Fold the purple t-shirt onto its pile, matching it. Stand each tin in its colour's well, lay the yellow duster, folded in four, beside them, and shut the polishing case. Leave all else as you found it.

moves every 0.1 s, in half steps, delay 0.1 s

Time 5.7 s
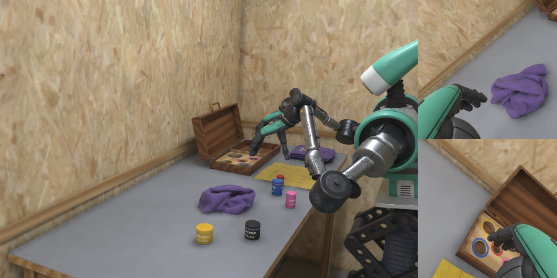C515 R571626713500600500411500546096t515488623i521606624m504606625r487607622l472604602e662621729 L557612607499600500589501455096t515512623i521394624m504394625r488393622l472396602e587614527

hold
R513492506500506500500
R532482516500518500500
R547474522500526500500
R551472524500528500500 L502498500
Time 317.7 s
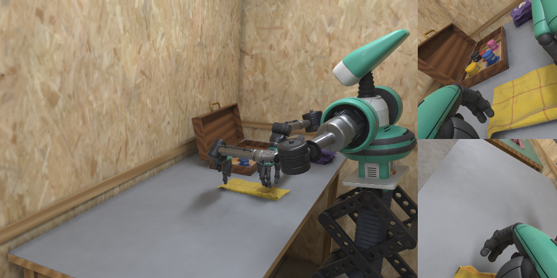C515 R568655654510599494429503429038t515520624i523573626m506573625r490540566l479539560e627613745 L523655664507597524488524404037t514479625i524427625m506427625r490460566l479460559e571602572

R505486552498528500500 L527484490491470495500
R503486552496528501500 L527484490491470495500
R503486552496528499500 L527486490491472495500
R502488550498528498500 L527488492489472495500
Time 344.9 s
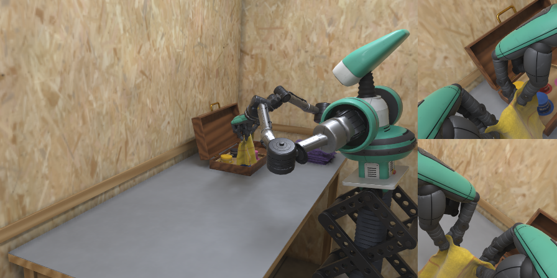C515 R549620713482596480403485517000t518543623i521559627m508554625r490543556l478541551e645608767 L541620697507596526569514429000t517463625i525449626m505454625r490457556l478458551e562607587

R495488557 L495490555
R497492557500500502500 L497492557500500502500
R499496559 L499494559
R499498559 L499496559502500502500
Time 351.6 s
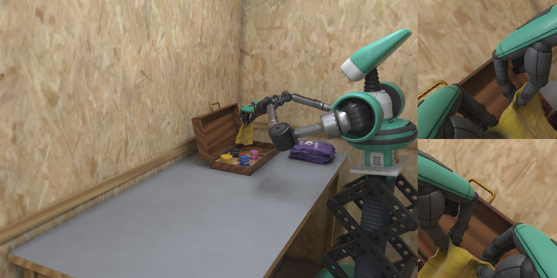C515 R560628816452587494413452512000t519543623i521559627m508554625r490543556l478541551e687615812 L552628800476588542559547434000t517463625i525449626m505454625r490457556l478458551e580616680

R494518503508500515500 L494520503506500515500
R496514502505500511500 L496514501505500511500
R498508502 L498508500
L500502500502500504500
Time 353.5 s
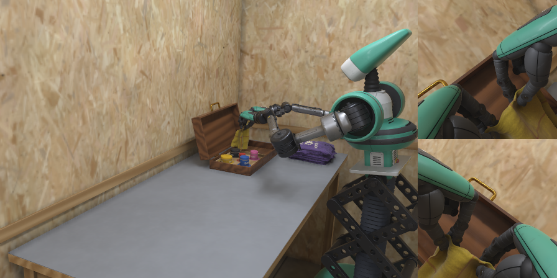C515 R557635817440580500421440507000t519544623i521559627m508554625r490543556l478541551e689620810 L549635802464580548551560438000t517463625i525449626m505454625r490457556l478458551e582622678

R504526499501502504500 L504524498502500504500
R508522497 L507522495
R515520492 L513520492
R521514491 L521516489
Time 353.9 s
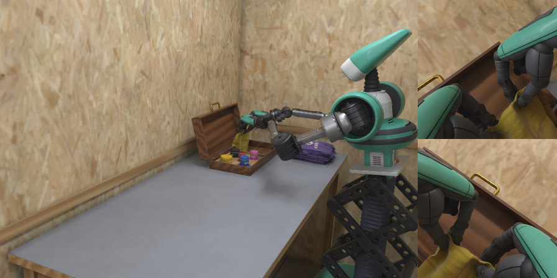C515 R557640817438578501422438508000t519544623i521559627m508554625r490543556l478541551e690623809 L549640801463579549550562439000t517463625i525449626m505454625r490457556l478458551e583625677

R525514489500500498500 L525514489
R525512487 L527512489498500498500
R525512487500500498500 L527512487498500496500
R527512487499498496500 L525510487
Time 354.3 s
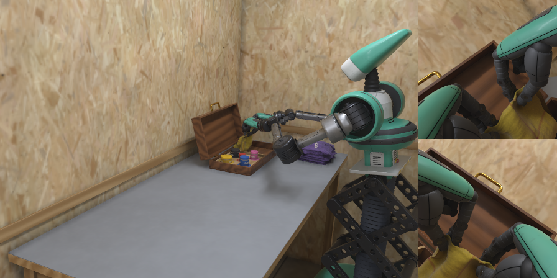C515 R562643815438579501422438508000t519544623i521559627m508554625r490543556l478541551e695625809 L554643799463579548550561438000t517463625i525449626m505454625r490457556l478458551e584628675

R525512487498498496500 L525512487498500496500e500506488
R525512489498500496500 L525512487e499504490
R523512489 L521512489498500496500
R519510490500500498500 L519512492
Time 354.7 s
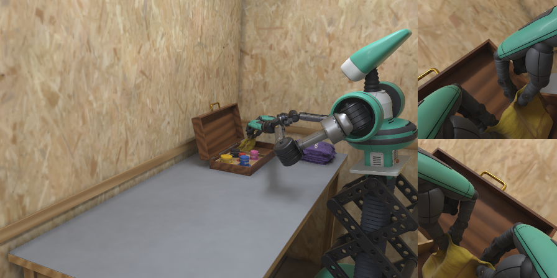C515 R568646812440580500420441508000t519543623i521559627m508554625r490543556l478541551e700627809 L559646796465581547552559438000t517463625i525449626m505454625r490457556l478458551e585629673

R513508494500500498500 L513508494500500498500
R508504497 L509504495
hold
hold
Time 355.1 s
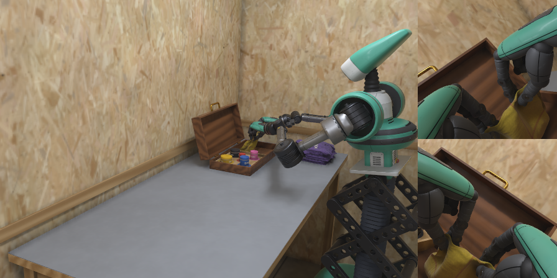C515 R570647811441581500420441509000t519543623i521559627m508554625r490543556l478541551e702628808 L562647795466581547552558438000t517463625i525449626m505454625r490457556l478458551e585631671

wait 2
R502502498500500498500 L502500500
R504504498 L504504498500500498500
R508508497498500498500 L508508497498500496500
R511512495498500496500 L511512495498500496500
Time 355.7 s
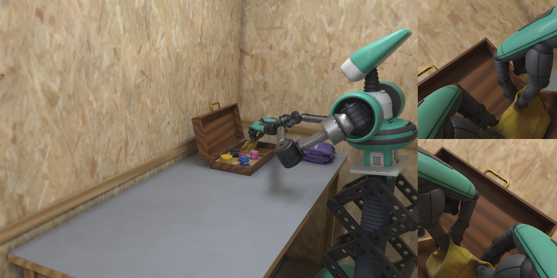C515 R570648811442581500419442509000t519543623i521559627m508554625r490543556l478541551e702628808 L562648795466582547553558438000t517463625i525449626m505454625r490457556l478458551e585631671

R515516492497500494500 L515516494498500496500
R517518492497500494500 L517520492497500494500
R517520492497500494500 L517522490497500494500
R517522492497500494500 L517522490497500494500
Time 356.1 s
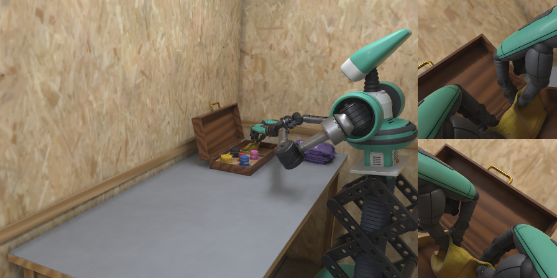C515 R573651809444583498417445510000t519543623i521559627m508554625r490543556l478541551e705628808 L565651794469584545555555437000t517463625i525449626m505454625r490457556l478458551e586632671

R515524492497500494500 L515522492497500494500
R515524494497500492500 L515524492497500492500
R513524494497500492500 L515526494497500492500
R511524495495500493500e504492503 L513524494495500493500e500500498
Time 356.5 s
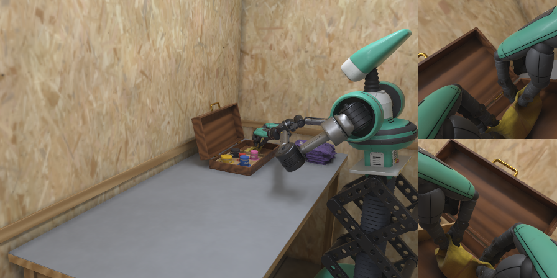C515 R577656808448585496415449511000t519543623i521559627m508554625r490543556l478541551e707628808 L568656792473586544557551436000t517463625i525449626m505454625r490457556l478458551e588634669

R511526493495500491500 L511524495495500491500
R511524495495500491500 L509522495495500491500
R509522495497500490500 L509522495497500490500
R508518497497500492500 L507518495497500492500
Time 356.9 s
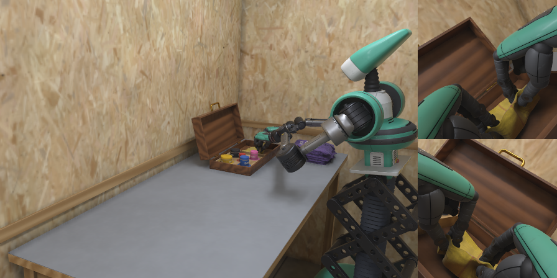C515 R579662806453588493412454513000t519543623i521559627m508554625r490543556l478541551e708628808 L571662790478589541560545434000t517463625i525449626m505454625r490457556l478458551e588635669

R504512498497500494500 L504514498497500494500
R504508499 L502508498498500496500
L502504500
hold
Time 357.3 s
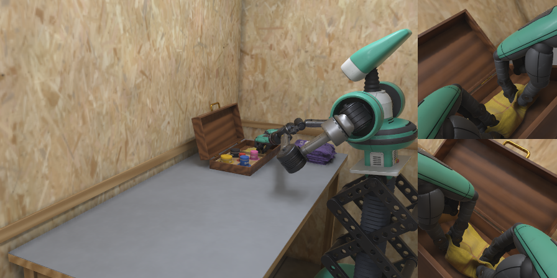C515 R580665806457590492410458513000t519543623i521559627m508554625r490543556l478541551e707627808 L572665790482590539562541433000t517463625i525449626m505454625r490457556l478458551e588635669

hold
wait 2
R498500500498500498500t501527486i500481492m498487492 L498500500500500498500t500482493i496510496m500506496r500500501l500500501
R496500501498500496500t499513494i501489496m498495496r500498502l500500501 L498498500498500496500t499491496i498501499m501497498r500502503
R496498501497500492500t496494500i502501498m499505499r500498507l501498506 L496498501497500494500t498503499i500491500m501486500r500504506l501502504
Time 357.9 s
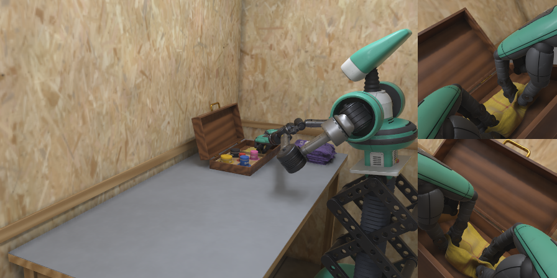C515 R580665806458590491410459514000t519543623i522559627m508554625r490543556l478541551e707627808 L572665790483591539562541433000t517463625i525449626m506454625r490457556l478458551e588635669

R498496500497500490500t495486501i500506499m498509500r500498508l501498507 L498496502497500492500t498508500i500486501m500482501r500502508l501502507
R498494500495500491500t495484501i500507499m499510501 L498494500495500491500t497509500i500486500m500483501r500501507
R500492500495500489500i500506500r500500504l500500503 L500490500495500489500t499507500i499491499m500492500l500501504
R504488499494500487500t499496500i500502500m499502500l500500502 L504488498494500487500t500502500i499497499m500498500r500500502l500500502
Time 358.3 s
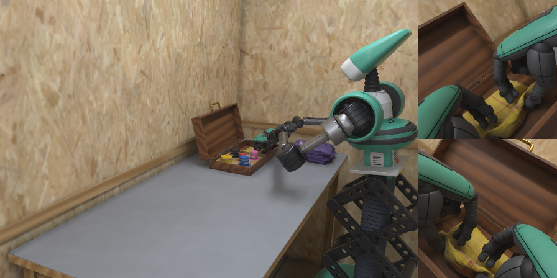C515 R580664806464592488407465515019t515530624i524564625m507564625r490540564l479539558e705626809 L572664790488593536565534432020t515470624i525436626m506435625r490460565l479461558e588634670

R508482497494500487500 L508484497492502487500m500501500
R509476495492500487500 L509476495492502487500
R512470496492500487500 L509468495494500487500
R510462499494500487500 L507462493494500487500e485478506
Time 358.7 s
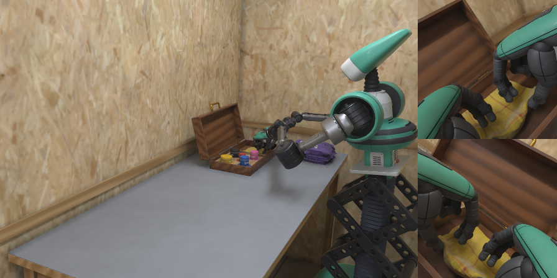C515 R582661805473595484405475516022t515528624i524565625m506565625r490541566l479539560e703624810 L574660789497595531567525430021t515471625i524435625m506435625r490460566l478461559e586632671

R504454503494500487500 L501454494492500487500
R497444508495498489500 L489444495495500489500
R492436515495498491500 L481438496495500491500
R488434520495500491500 L475436497495500491500
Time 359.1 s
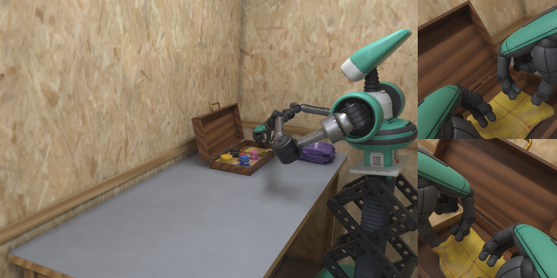C515 R583652806480596480403483517022t515528624i524565625m506565625r490541566l479539560e700620812 L574652788505596528569517430021t515471625i524435625m506435625r490460566l479461559e583627673

R485434522495500493500 L473434497495500491500
R483438524497500494500 L471438498497500492500
R485442522497500494500 L472442500
R488456518 L478456499500500498500
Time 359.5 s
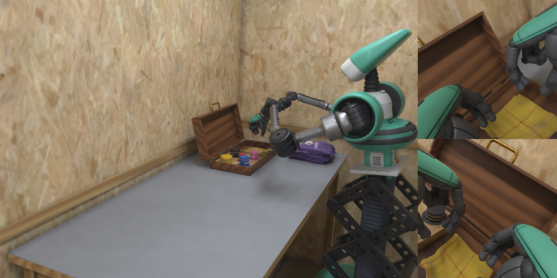C515 R580638811486596477402490517022t515528624i524565625m506565625r490541566l479539560e693615814 L568638787511596525570510429021t515471625i524435625m506435625r490460566l479461559e580621675

R491470511 L486470500
R495486507 L492484499
R498492502 L498494500
hold
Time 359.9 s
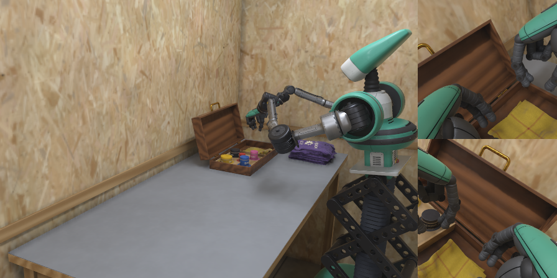C515 R578632813487596476402491517022t515528624i524565625m506565625r490541566l479539560e689612814 L565632787512596525570510429021t515471625i524435625m506435625r490460566l479461559e579617677

hold
R502498500t500495500i500505500m500505500 L496494499500500502500t500505500i500495500m500495500
R504492499 L492486499501498504500e494486501
R506484499502500500500 L484470498499496508500
R510474499502500502500 L480458499499494510500
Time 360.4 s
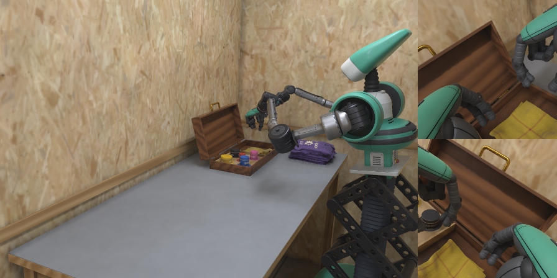C515 R578632813487596476402491517026t515526624i524567625m506567625r490541566l479539560e689612814 L565632787511596525570510429026t515473625i524433625m506433625r490460566l479461559e579616677

R514468498502500502500e511482509 L471446498502492514500
R516462498 L466438498502492516500
R516460498502500500500 L464434499500492516500
R514462498502500500500 L462436501500492516500
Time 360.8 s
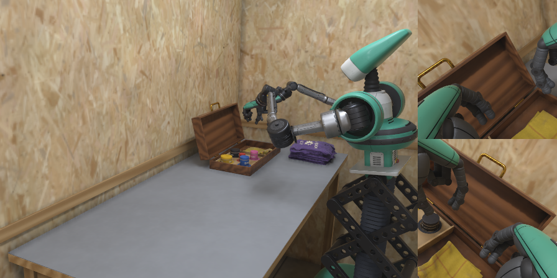C515 R581626813486597478402490517032t514523624i524570625m506570625r490541566l479539560e691609815 L558621787500597526572517433031t515476625i524430625m506430625r490460566l479461559e577611678

R514464498502500502500 L458438501502490518500
R514466498 L454442504502490518500
R514468500 L451446508502490518500
R514468500 L447450511502490518500
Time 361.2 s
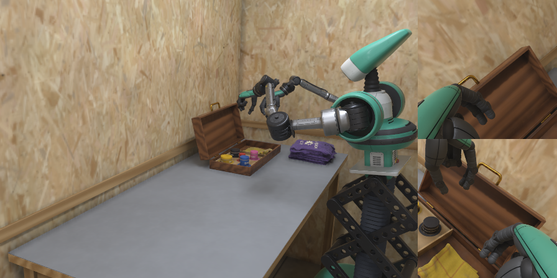C515 R584618812486597479402489517032t514523624i524570625m506570625r490541566l479539560e693607816 L549608787487596526574527438031t515476625i524430625m506430625r490460566l479461559e576604681

R512468500502498502500 L445454511502490516500
R512470498 L443458515502490516500
R512472498500500502500 L442466518504490516500e505468522
R510472499 L442474520504492516500
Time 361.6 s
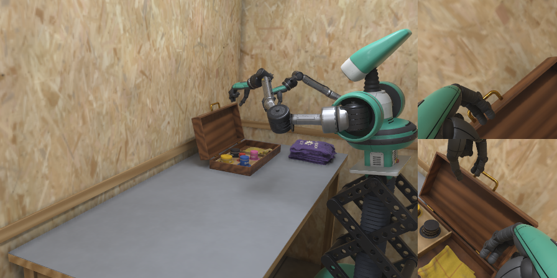C515 R586612812485597480402488516032t514523624i524570625m506570625r490541566l479539560e694605817 L537598790475593526574536444031t515476625i524430625m506430625r490460566l479461559e577597686

R510472501 L438484522504494514500
R508474501500500502500 L439496526504494512500
R508478501 L445506527503496510500
R506482499500500502500 L455510526503496506500
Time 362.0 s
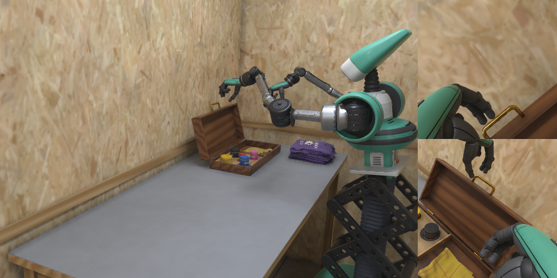C515 R588606812484597480402487516032t514523624i524570625m506570625r490541566l479539560e695603817 L524595795465590526574544448031t515476625i524430625m506430625r490460566l479461559e579592691

R504486499 L468508518502498504500
R502492500 L481506510
L492504503500500502500
hold
